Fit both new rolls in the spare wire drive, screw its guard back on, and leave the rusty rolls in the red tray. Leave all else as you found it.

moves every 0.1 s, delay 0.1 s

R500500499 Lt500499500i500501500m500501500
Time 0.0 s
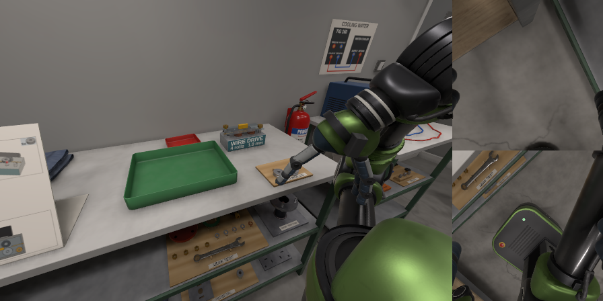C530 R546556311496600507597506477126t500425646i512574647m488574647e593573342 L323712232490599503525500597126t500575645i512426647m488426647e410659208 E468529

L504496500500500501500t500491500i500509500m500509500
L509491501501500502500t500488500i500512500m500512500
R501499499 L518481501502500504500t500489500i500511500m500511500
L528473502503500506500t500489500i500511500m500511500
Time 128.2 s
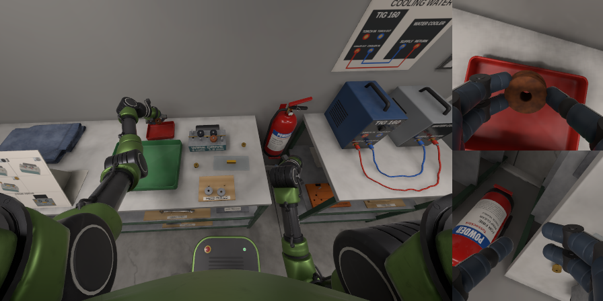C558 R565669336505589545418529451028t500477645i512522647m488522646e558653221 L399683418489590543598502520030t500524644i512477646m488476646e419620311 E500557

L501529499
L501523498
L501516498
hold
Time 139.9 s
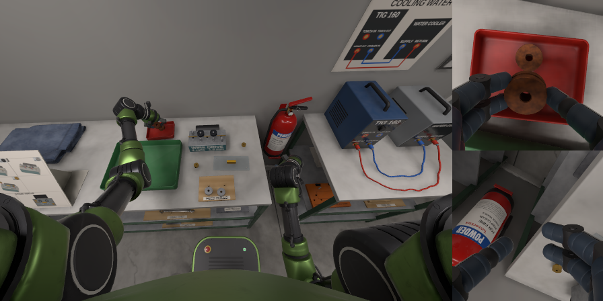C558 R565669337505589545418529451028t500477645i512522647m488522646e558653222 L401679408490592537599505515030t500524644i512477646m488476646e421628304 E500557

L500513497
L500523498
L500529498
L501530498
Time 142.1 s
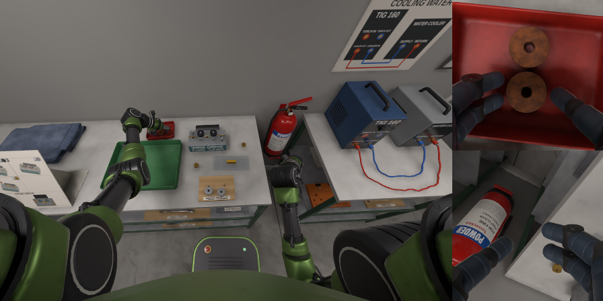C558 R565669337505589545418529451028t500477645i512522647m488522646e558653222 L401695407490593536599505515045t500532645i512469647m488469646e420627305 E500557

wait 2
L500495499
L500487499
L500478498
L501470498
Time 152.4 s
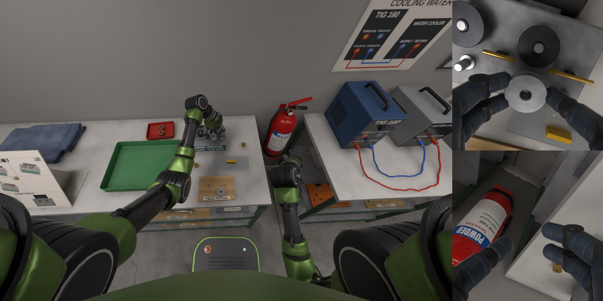C558 R564669337505589545418529451028t500477645i512522647m488522646e557653222 L483676385494600498597506523030t500524645i512476646m488477646e454636298 E500557

L500504499
hold
hold
hold
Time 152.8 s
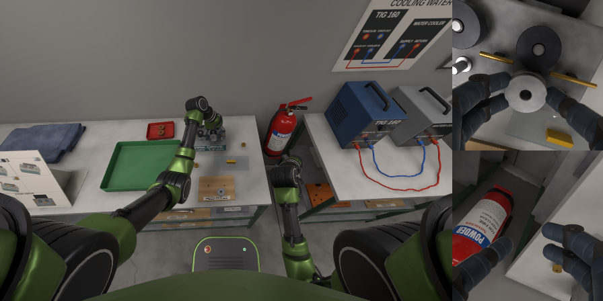C558 R565669337505589545418529451028t500477645i512522647m488522646e557653222 L483678385494600499597506523030t500524645i512476646m488477646e454636298 E500557

L500502499
L500505499
L500508499
L500508499
L500506498
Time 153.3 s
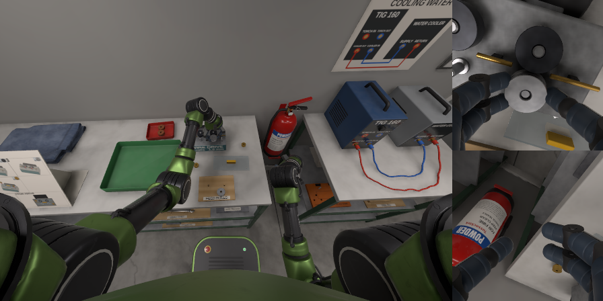C558 R565669337505589545418529451028t500477645i512522647m488522646e557653222 L483680385494600498597506523030t500524645i512476646m488477646e454636298 E500557

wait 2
Lt500488497i500512497m500511497
L500500499t500496499i500504499m500504499
Lt500501500i500499500m500499500
L500499499t500502500i500498500m500498500
L500493499t500503500i500497500m500497500
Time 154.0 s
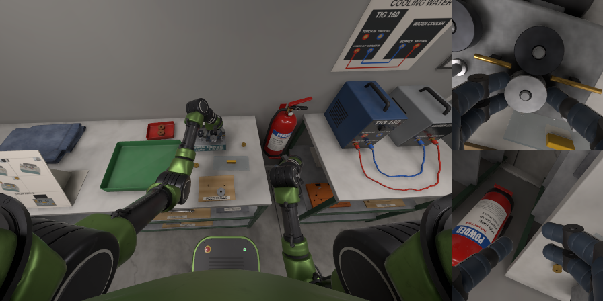C558 R565669337505589545418529451028t500477645i512522647m488522646e557653222 L483680385494600499597506523034t500526645i512474647m488475646e454637298 E500557

L499485499t500504500i500496500m500496500
L499475499t500505500i500495500m500495500
L500468496i500497500
L502466484504502498500
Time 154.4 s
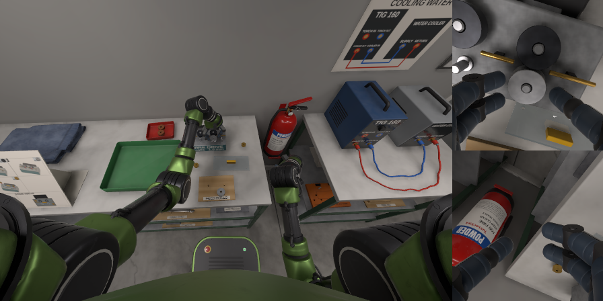C558 R564669337505589545418529451028t500477645i512522647m488522646e557653222 L483674385494600499597506523044t500531645i512470647m488470646e454636298 E500557

L504470469507504497500
L506482451510506496500
L508494440511507496500
L509506434509508496500
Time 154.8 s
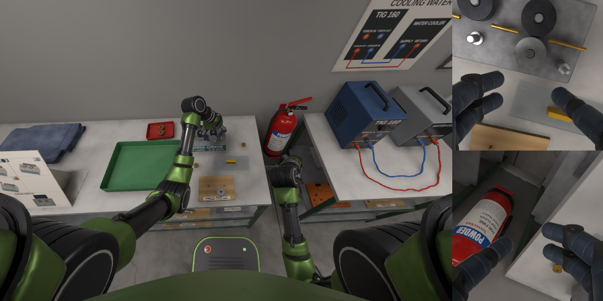C558 R564669337505589545418529451028t500477645i512522647m488522646e557653222 L485667373498600509598500518045t500532645i512470647m488469646e453644286 E500557

L509513433507508497500
L509517434504508498500
L510519435501509499500
L510521435498510500500
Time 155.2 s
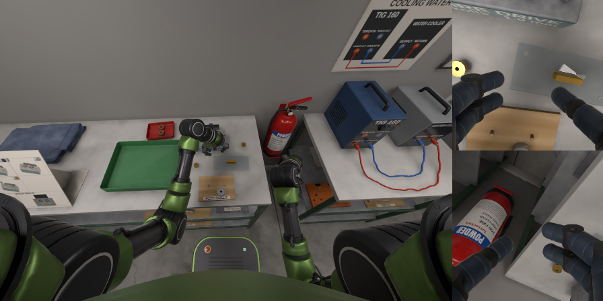C558 R565669337505589545418529451028t500477645i512522647m488522646e557653222 L488672352502599516600496509045t500532645i512470647m488469646e450653265 E500557

L510522435496511501500
L510523436494511503500
L510523438493511504500
L509522443492511505500
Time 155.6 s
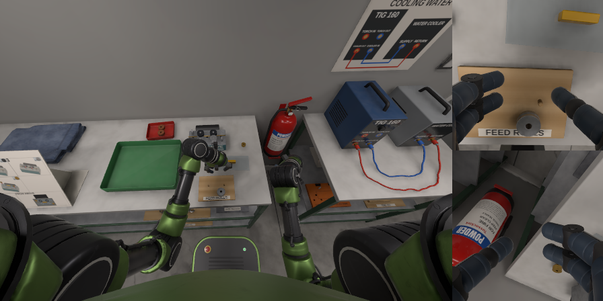C558 R565669337505589545418529451028t500477645i512522647m488522646e557654222 L492679331501599510600499497045t500532645i512470647m488469646e447655250 E500557

L508520449491511506500
L506515460492509505500
L504511470494507504500
L503506482
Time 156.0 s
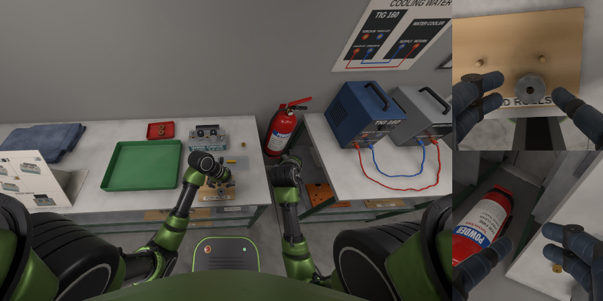C558 R564669337505589545418529451028t500477645i512522647m488522646e557654222 L494685317496600502599504486045t500532645i512470647m488469646e445656243 E500557

hold
hold
hold
hold
L499505499
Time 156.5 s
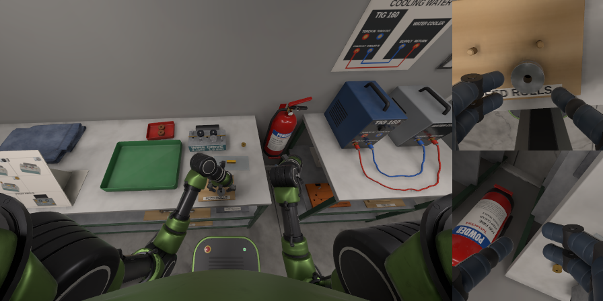C558 R564669337505589545418529451028t500477645i512522647m488522646e557654222 L494686315495600501599505484045t500532645i512470647m488469646e445656242 E500557

L499511499
L499517499
L499520499
L499519499500500500500
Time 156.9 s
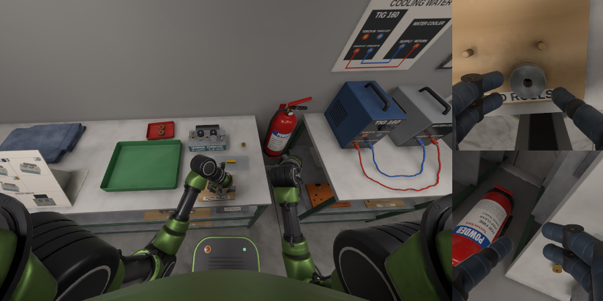C558 R564669337505589545418529451028t500477645i512522647m488522646e557654222 L494691315495600501599505484045t500532645i512470647m488469646e444656241 E500557

L499516499
L500510499
hold
hold
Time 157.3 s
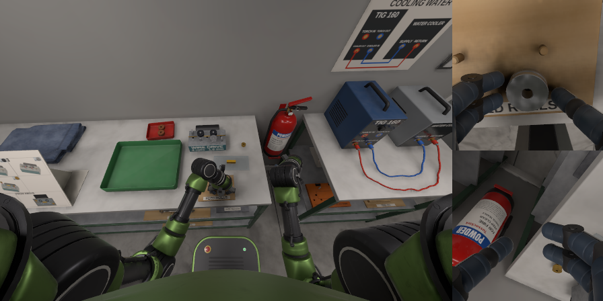C558 R564669337505589545418529451028t500477645i512522647m488522646e557654222 L494695315495600500599505484045t500532645i512470647m488469646e444656240 E500557

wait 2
L500500499500499500500t500496500i500505500m500504500
hold
Lt500496500i500505500m500504500
Lt500496500i500505500m500504500
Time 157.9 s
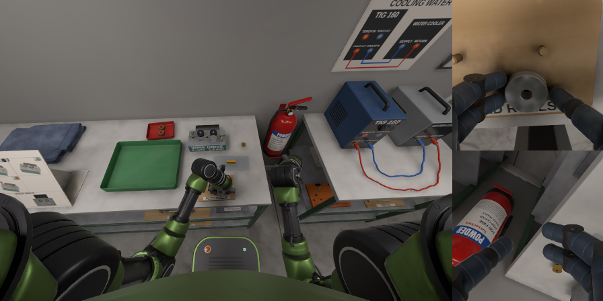C558 R564669337505589545418529451028t500477645i512522647m488522646e557654222 L494695315495600500599505485039t500528645i512473647m488472646e444656240 E500557

Lt500496500m500504500
Lt500501500i500501499m500499500
L499495499t500488497i500510497m500509498
L499490498t500476490i500520493m500518494
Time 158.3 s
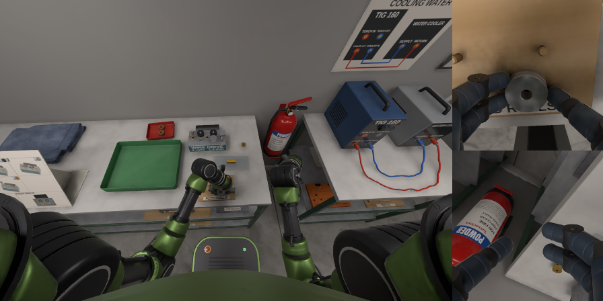C558 R565669337505589545418529451028t500477645i512522647m488522646e557654222 L494695315495600500599505485034t500526645i512475646m488475646e444656240 E500557

L500484499t500468485i500526490m500524491
L500480499t500472487i500525491m500522492
L500479499m500523492
L500480499t500474489
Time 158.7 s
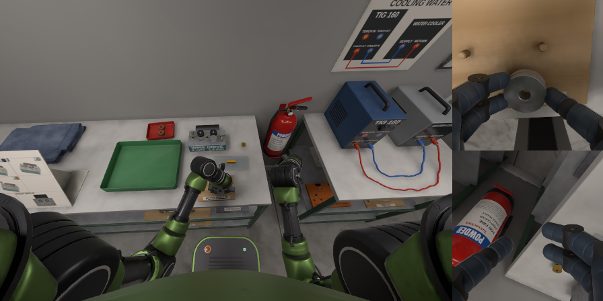C558 R564669337505589545418529451028t500477645i512522647m488522646e557654222 L494689314495600500599505485030t500523644i512476646m488476646e444656241 E500557

L500486499t500475489m500522492
Lt500475490i500524492
Lt500476490
hold
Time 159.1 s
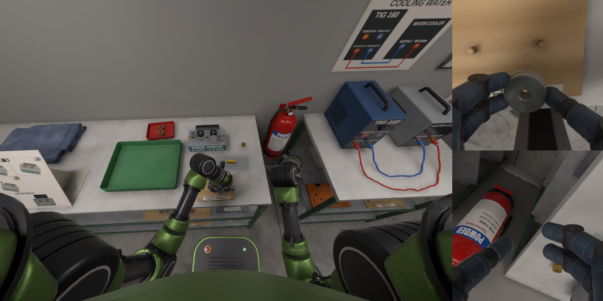C558 R564669337505589545418529451028t500477645i512522647m488522646e557654222 L494686314495600500599505485030t500523644i512476646m488476646e445656242 E500557

hold
L497496505502499499500t500477491i500523492m500521493
L494493512503497498500
L489488524506494496500m500520493
L485485533508492495500
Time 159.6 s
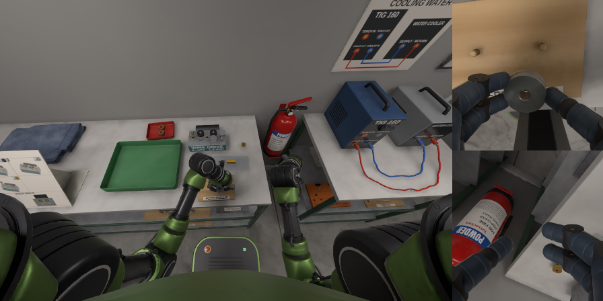C558 R564669337505589545418529451028t500477645i512522647m488522646e557654222 L493685317496600502599504487031t500523644i512476646m488476646e445656243 E500557

L481482543510490494500
L477480550510489494500
L475479555510488495500
L475480557508489496500
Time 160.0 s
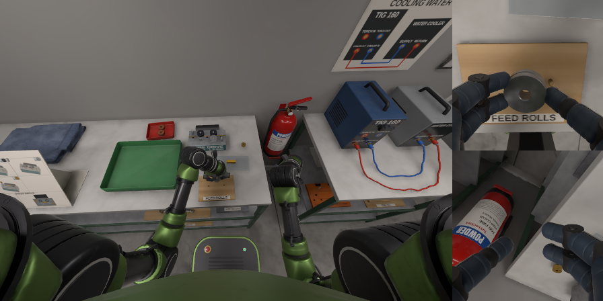C558 R565669337505589545418529451028t500477645i512522647m488522646e557654222 L487679331502599512600498498031t500523644i512476646m488476646e446655249 E500557

L475481558506490498500
L475482559504490500500
L475483559501491501500
L475485560498491502500
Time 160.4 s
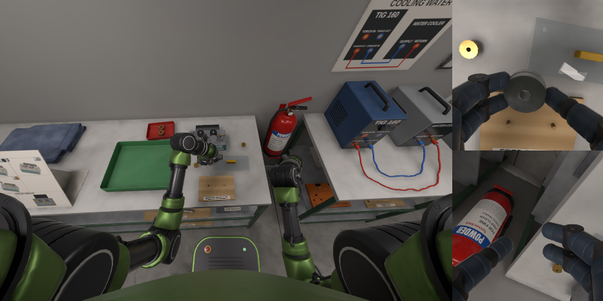C558 R565669337505589545418529451028t500477645i512522647m488522646e557653222 L479674351503598518599495509031t500523644i512476646m488476646e448653263 E500557

L475486560495492503500
L475488560492493504500
L477489556490494504500
L480491550488495504500
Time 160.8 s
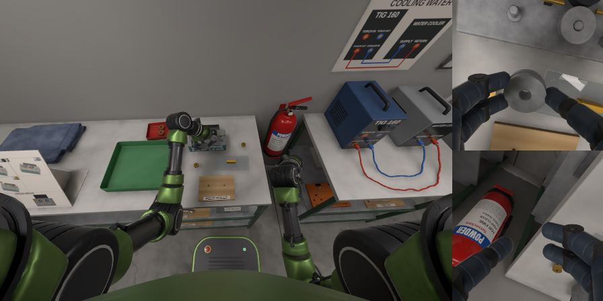C558 R565669337505589545418529451028t500477645i512522647m488522646e557653222 L471670371498599512598499518031t500523644i512476646m488476646e448646284 E500557

L484493539489496503500
L488495527492497503500
L493496515
L497498506498499501500
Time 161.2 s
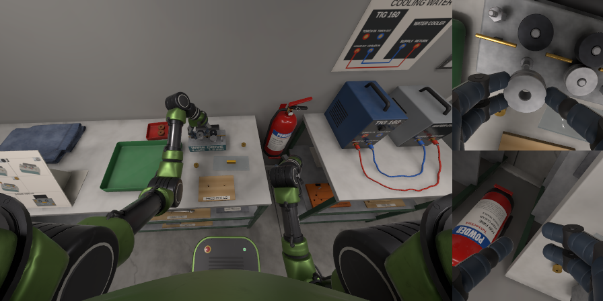C558 R565669337505589545418529451028t500477645i512522647m488522646e557653221 L466668383495600500597505522031t500523644i512476646m488476646e447637297 E500557

L499498501
hold
hold
L500506500
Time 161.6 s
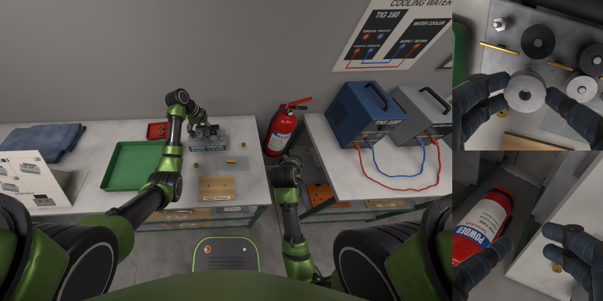C558 R565669337505589545418529451028t500477645i512522647m488522646e557653222 L465668384494600498597506523031t500523644i512476646m488476646e447637298 E500557

L500512500501500500500
L500518499
L500518499
L500515499t500478492
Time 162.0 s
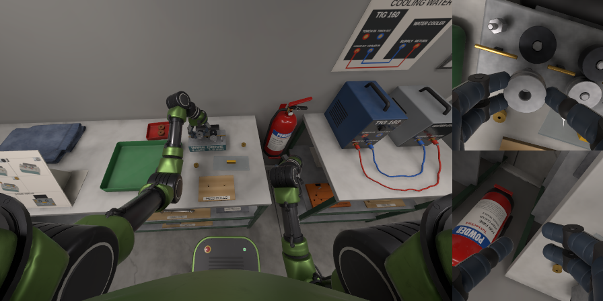C558 R565669337505589545418529451028t500477645i512522647m488522646e557653222 L465673384494600499597506523031t500523644i512476646m488476646e447638297 E500557

L500511499
L500508499
L500507499
hold
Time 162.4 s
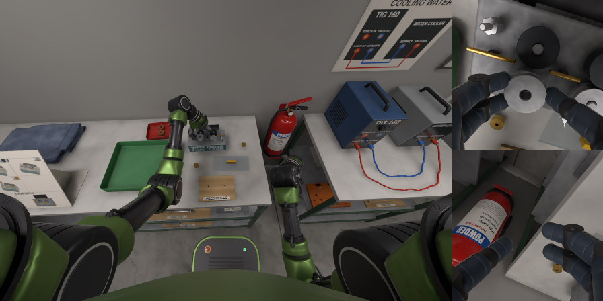C558 R565669337505589545418529451028t500477645i512522647m488522646e557653222 L465676384494600499597506523031t500524644i512476646m488476646e447638296 E500557

hold
hold
hold
L500502499
L500505499
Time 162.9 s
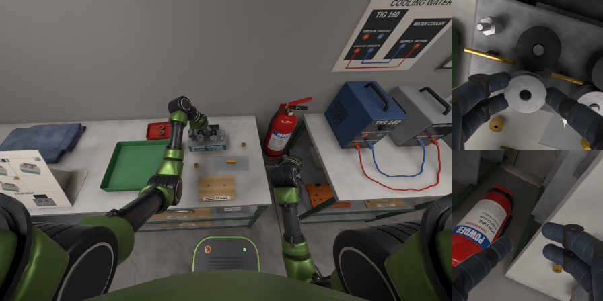C558 R565669337505589545418529451028t500477645i512522647m488522646e557653222 L465678384494600499597506523031t500524644i512476646m488476646e447638296 E500557

L500508499
L500509499
hold
hold
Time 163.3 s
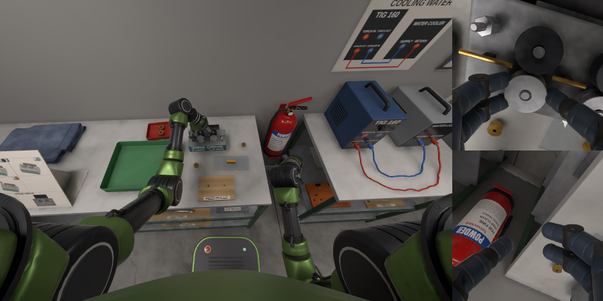C558 R565669337505589545418529451028t500477645i512522647m488522646e557653222 L465681384494600499597506523031t500524644i512476646m488476646e447639296 E500557

hold
R496500501499498499500i500499500 Lt500483495i500517495m500515496
R490500503497495498500t500504499i500497499m500497499 Lt500494499i500506499m500505499
R482501506495491496500t500500501i500499500m500501500 L500499500t500501500i500499500m500499500
R475501509493488495500t500500501m500500501 L501498500t500502500i500498500m500498500
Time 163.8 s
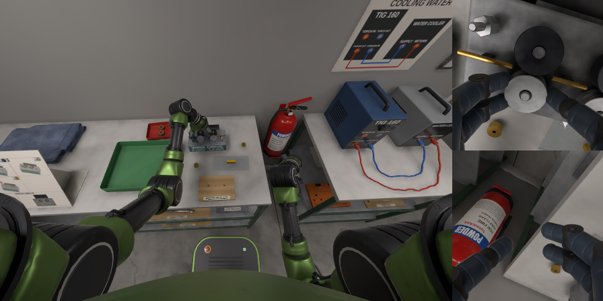C558 R563670337504590544420529448025t500479645i512520646m488521646e558654224 L465680385494600499597506523032t500525645i512476647m488475646e447639296 E500557

R468503511491484494500m500500501 L500492499t500503500i500497500m500497500
R463504513490482494500 L500484499t500503500i500497500m500497500
R459505514490480494500 L499474498t500502500
R458506514490479495500 L497467495501499499500i500497500
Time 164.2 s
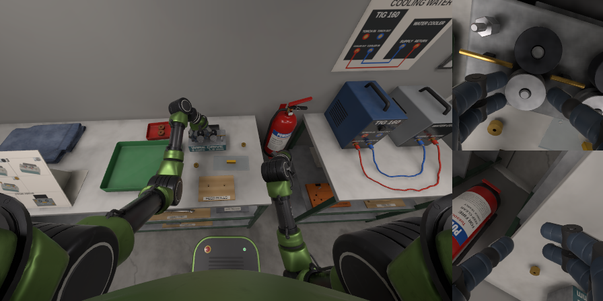C558 R552671341504593535432528432026t500478646i512521647m488521647e557655232 L465678384494600499597506523039t500528645i512472647m488472646e447638296 E500557

R457508514489479496500 L490463485505496499500t500502500m500499500
R457509515489479496500 L480463474510492499500t500502501m500499500
R456511515489479497500 L471469461514488499500t500502501m500499500
R455512515489479497500 L465477453515485499500
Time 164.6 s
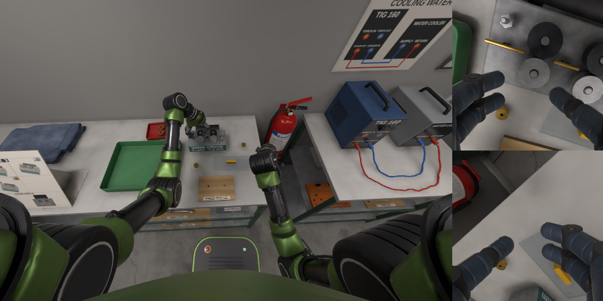C558 R538674346502597524452522415026t500478646i512521647m488521647e554656243 L461666380495600506596503528043t500530645i512470647m488471646e445643288 E500557

R455513515488479498500 L461485448515483498500t500501500m500499500
R456514515488479499500 L460491446515482498500
R456516516487480500500 L459495446515482497500
R457517516487480500500 L459497447514481497500
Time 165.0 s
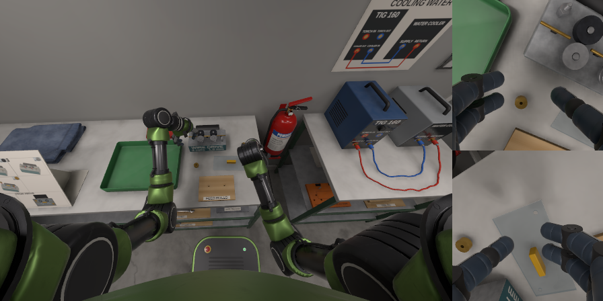C558 R524679351501599511474511404026t500478646i512521647m488521647e550654255 L449661364495597522589494546045t500531645i512469647m488470646e442652266 E500557

R460517514487482500500 L460499448514481496500
R465515512488484500500 L462500449513481495500
R473512509490488501500 L466501453512482495500
R481508507493492501500 L470501459511484495500
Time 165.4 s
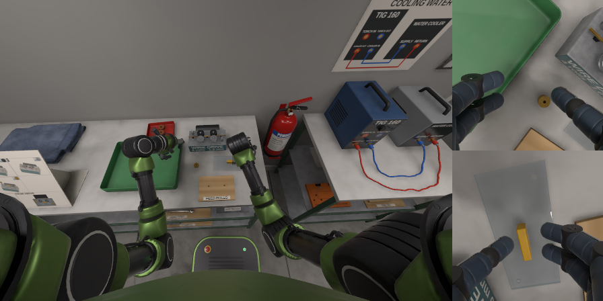C558 R511684356501600496493496400026t500478646i512521647m488521647e544652266 L436661348494593536577481561045t500532645i512469647m488470646e445656241 E500557

R489505504496495501500 L477501468509487496500
L484500477507491497500
L491500487
L496500493502497500500
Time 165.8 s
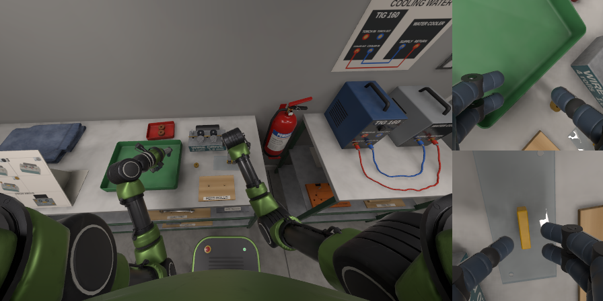C558 R507686357500600491499491400026t500478646i512521647m488521647e542651269 L428661338493589544566471569045t500532645i512469647m488470646e450655229 E500557

hold
hold
hold
R501505499
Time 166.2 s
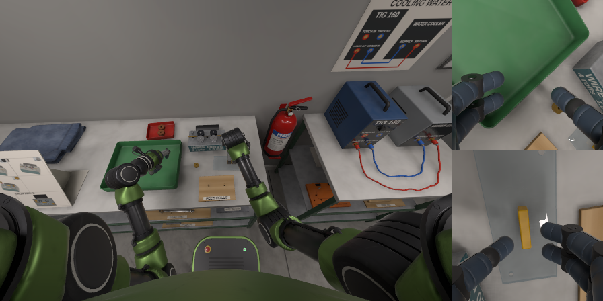C558 R507686357500600491499491400026t500478646i512521647m488521647e542651269 L428661337492589545565470570045t500532645i512469647m488470646e451654228 E500557

R501511499
R501518499
R501521499
R501520499
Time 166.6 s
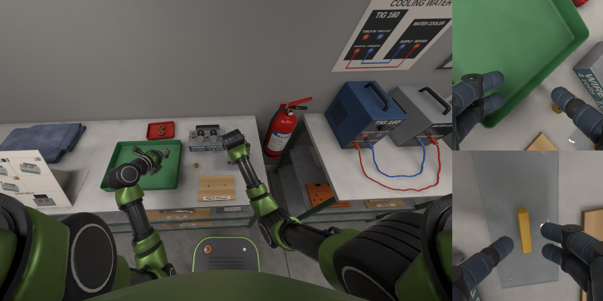C558 R507690357500600491499491400026t500478646i512521647m488521647e543651268 L428661337492589545565470570045t500532645i512469647m488470646e451654228 E500557

R500516499
R500510499
hold
hold
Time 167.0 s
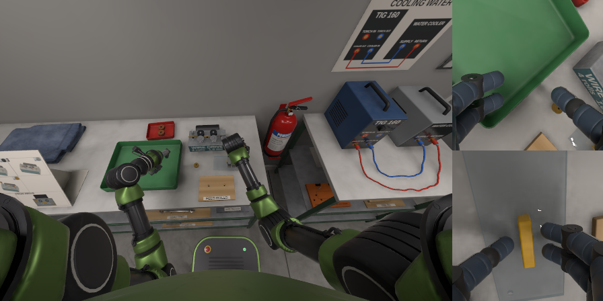C558 R507695357500600491499491400026t500478646i512521647m488521647e543651267 L428661337492589545565470570045t500532645i512469647m488470646e451654228 E500557

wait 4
R501499500
hold
hold
R501499499t500506500i500495500m500494500
hold
Rt500507500i500495500m500494500
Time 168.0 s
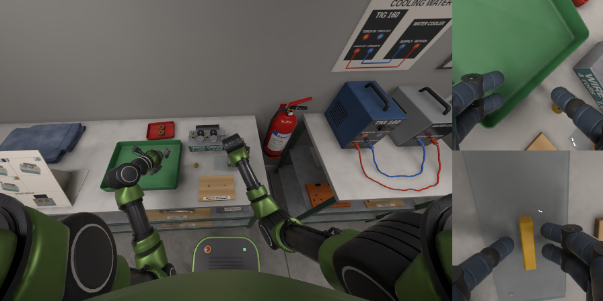C558 R507695357500600491499491400021t500481646i512519647m488518647e543651267 L428661337492589545565470570045t500532645i512469647m488470646e451654228 E500557

Rt500507500i500495500m500494500
Rt500506500i500495500m500494500
Rt500502499i500495500m500494499
Rt500503499i500499500m500498499
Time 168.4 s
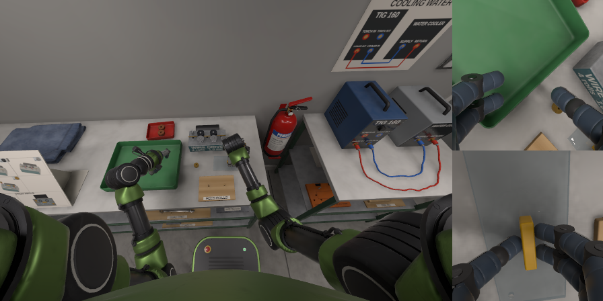C558 R507695357500600491499491400009t500487647i512513647m488513648e543651267 L428661337492589545565470570045t500532645i512469647m488470646e451654228 E500557

R500498499t500512495i500493497m500491496
R500494499500501500500t500522489i500486494m500484493
R500488499t500528484i500480490m500479489
R500482500t500526485
